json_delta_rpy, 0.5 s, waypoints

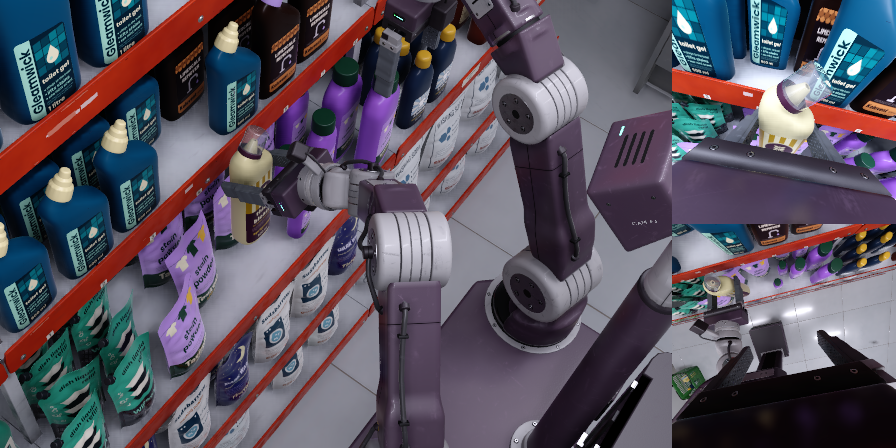R 386 -268 1331, 0 0 -100, 0 -100 0, 110. L 544 -108 1095, 84 0 -54, 1 -100 0, 72. Camera -12 610 2334, 26 -49 -83, -81 -59 9

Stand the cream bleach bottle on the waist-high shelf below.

{"right": {"position": {"x": -0.3, "y": 0.1, "z": 0.0}}, "left": {"position": {"x": 7.8, "y": -10.9, "z": -148.4}, "rotation": {"roll": 0.0, "pitch": 0.1, "yaw": -0.1}, "grip": 0.56}}
